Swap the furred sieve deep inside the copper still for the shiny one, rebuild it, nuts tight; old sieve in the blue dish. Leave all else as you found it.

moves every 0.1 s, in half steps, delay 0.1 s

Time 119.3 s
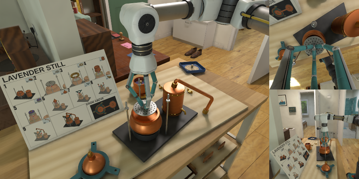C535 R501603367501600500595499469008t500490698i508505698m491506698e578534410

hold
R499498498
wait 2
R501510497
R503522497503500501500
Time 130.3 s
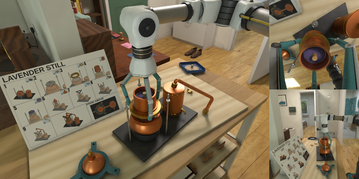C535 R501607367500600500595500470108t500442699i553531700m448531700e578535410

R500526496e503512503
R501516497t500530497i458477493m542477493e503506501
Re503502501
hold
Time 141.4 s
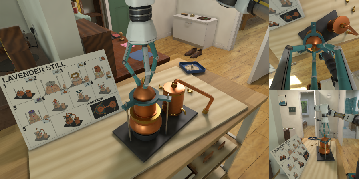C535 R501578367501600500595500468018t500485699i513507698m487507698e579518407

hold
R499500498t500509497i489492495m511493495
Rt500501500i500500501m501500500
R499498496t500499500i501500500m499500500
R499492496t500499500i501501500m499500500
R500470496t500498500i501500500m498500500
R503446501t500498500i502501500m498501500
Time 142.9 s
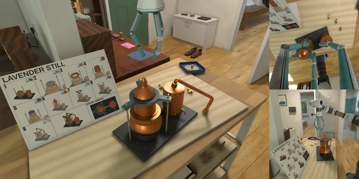C535 R511564398500600500599500487043t500472699i524514699m476514699e597513410

R542516636502478499500
R541532630502476499500
R540556620502476499500
R536578610502476499500
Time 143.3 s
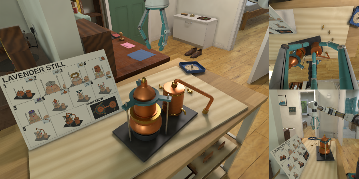C535 R518569421500600500600500500043t500472699i524514699m476514699e604518412

R532600593502474499500
R527614578503472501500
R520626561503470501500
R515632548503470501500
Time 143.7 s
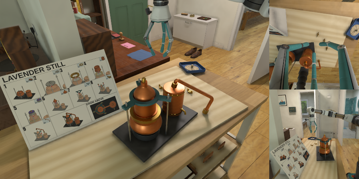C535 R523587436500600500599500516043t500472699i524514699m476514699e609528415

R511638534500470500500e514558508
R509640524500472500500e511568507
R506642517501474502500e508568505
R506638511503476501500
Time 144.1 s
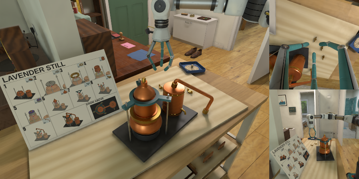C535 R525611441500600500595500532043t500472699i524514699m476514699e610538416

R504620505503480501500
R503592501502486499500
R499556498501492502500
hold
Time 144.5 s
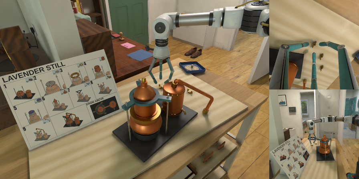C535 R525629442500600500591500541043t500472699i524514699m476514699e610546416

hold
R500498496500500500500
hold
hold
R501506497
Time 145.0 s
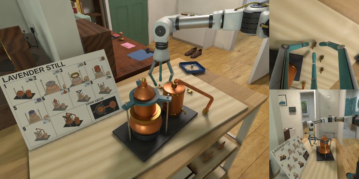C535 R525630442500600500591500541043t500472699i524514699m476514699e611547416

R502516499
R502524499
R502526499
R501526497500498500500
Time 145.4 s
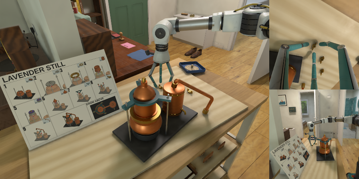C535 R526633442500600500591500541043t500472699i524514699m476514699e610548416

R500522496
R499516496
R499506496500500500500
Rm499501501
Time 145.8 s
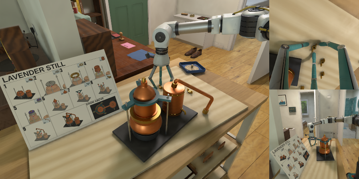C535 R526636442500600500591500542043t500472699i524514699m476514699e610550416

Ri501500501
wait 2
Rt500505500i496497500m504498500
Rt500510500i491494500m509495500
Rt500511500i490494500m510494500
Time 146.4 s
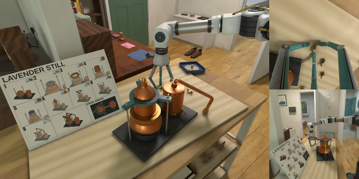C535 R526636442500600500591500542036t500477699i522513700m478512700e610550416

Rt500511500i489494500m511494500
R500502496t500504500i489493500m504498500
Rt500504500i494496499m504498500
Rt500499500i493495499m500499500
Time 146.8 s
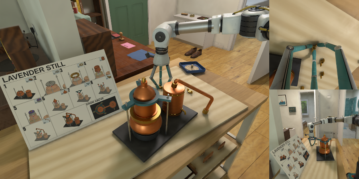C535 R526636443500600501591500542019t500486699i517510701m487508700e610549416

Ri493495499
Rt500499500i494496499
Ri493496499
Rt500502499i495497498m503498499
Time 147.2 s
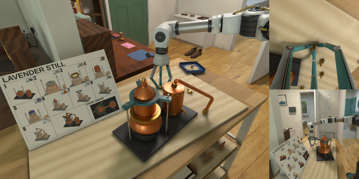C535 R526636443500600501591500542019t500485699i516509701m487507700e610549416

Rt500506498i490494496m508496497
hold
Ri495497499m506496498
R499490496i497497499m505495498
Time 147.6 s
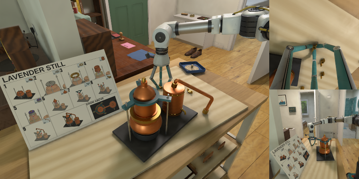C535 R526636442500600500591500542013t500487699i511507699m490507699e610550416

R499472496500498500500
R499444496500486500500
R499410496500468500500t500503499i499498500m502496499
R499384492500448500500
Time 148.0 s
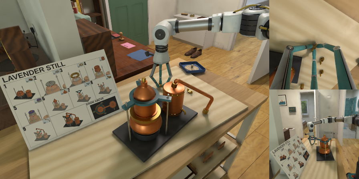C535 R525630442500600500588500548013t500487699i512507699m490506699e611547416

R495364487500432500500
R491356480500420500500t500504499
R486354469499412498500
R480358456499408498500e481442494
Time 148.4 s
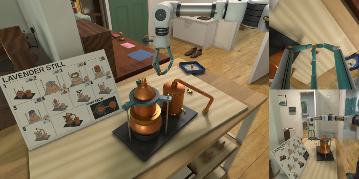C535 R524607440499600500560500580013t500487699i512507699m490505699e611538416

R473366444499408498500e476440492
R465378428500412500500t500505499i498497499m503495499
R454396410500416500500t500506498i497496498m504495498
R447422392500422500500t500505498i499497499m502496499
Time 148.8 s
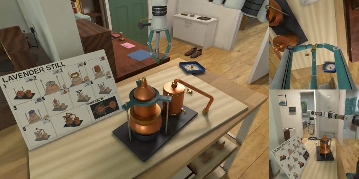C535 R519586429499600500513500599013t500487699i511507699m490505699e606528415

R440450377499426498500t500504499i500497500
R437472370499430498500
R434488367500432500500
R434494367500432500500
